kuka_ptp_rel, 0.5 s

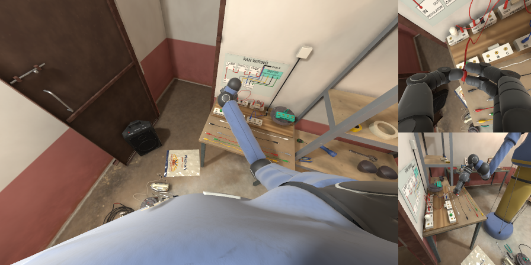R joints 21 14 -20 103 58 -94 106, 857 -285 1024, 50 -11 -86, -71 -62 -33, 3, tips 0 -14 159, 15 10 160, -15 13 161. Torso joints 933. Base. Camera 126 -12 1734, 53 -4 -85, -8 -100 0

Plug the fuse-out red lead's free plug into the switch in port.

PTP_REL {A1 -5.61, A2 -12.81, A3 23.07, A4 -4.56, A5 -34.25, A6 33.79, A7 -0.56}
GRIP(0.0)
